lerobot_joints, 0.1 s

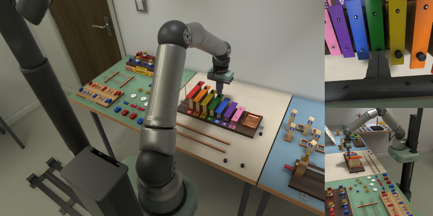R joints -18 41 -21 89 17 54 -7, 616 41 115, 0 0 -100, 2 100 0, 0. Torso joints 509. Base. Camera -235 -284 810, 59 48 -65, 55 -83 -12
{"j1.pos": -18.1, "j2.pos": 40.9, "j3.pos": -20.5, "j4.pos": 88.6, "j5.pos": 16.5, "j6.pos": 53.5, "j7.pos": -6.8, "grip.pos": 0, "t1.pos": 508.9, "forward.pos": 0.0, "left.pos": 0.0, "turn_left.pos": 0.0}

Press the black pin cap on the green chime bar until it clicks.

{"j1.pos": -18.1, "j2.pos": 40.9, "j3.pos": -20.5, "j4.pos": 88.6, "j5.pos": 16.5, "j6.pos": 53.5, "j7.pos": -6.8, "grip.pos": 0, "t1.pos": 508.9, "forward.pos": 0.0, "left.pos": 0.1, "turn_left.pos": 0.0}
